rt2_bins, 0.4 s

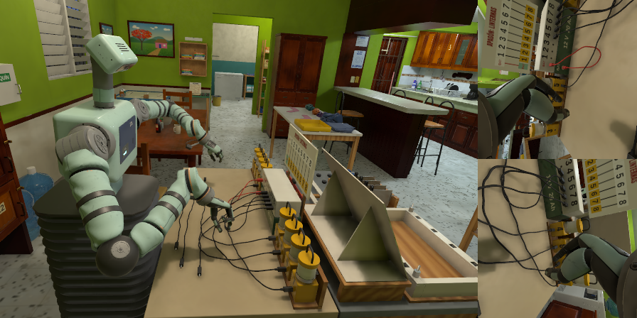R 437 -215 135, 19 -37 -91, 90 44 1, 9, tips 13 24 104, 13 54 105, 6 37 62. L 414 295 167, 19 37 -91, -89 45 0, 9, tips 12 -24 104, 13 -55 105, 5 -36 62. Base. Camera 390 -948 676, 10 92 -37, 99 -8 6

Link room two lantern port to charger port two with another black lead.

0 91 127 136 127 128 65 226 128 128 128 128 128 128 128 128 128 88 205 118 127 128 188 228 128 128 128 128 128 128 128 128 128 128 128 128
